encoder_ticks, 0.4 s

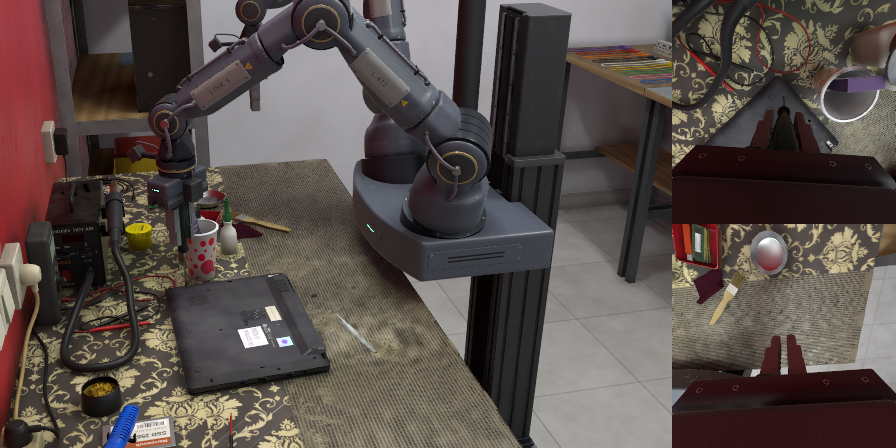R joints 0 3 -23 111 -20 59 -13, 341 -378 233, 0 0 -100, 0 -100 0, 8. L joints -23 51 -15 79 -10 55 -25, 548 96 130, 0 0 -100, -69 -72 0, 26. Torso joints 498. Base. Camera 588 1452 747, -22 -89 -41, -97 23 1
2045,2081,1789,3317,1820,2725,1896,8,1790,2630,1880,2950,1935,2679,1766,26,498,0,0,2048

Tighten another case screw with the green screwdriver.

2045,2081,1789,3316,1820,2725,1896,9,1706,2657,1734,2950,2076,2674,2256,0,497,0,0,2048
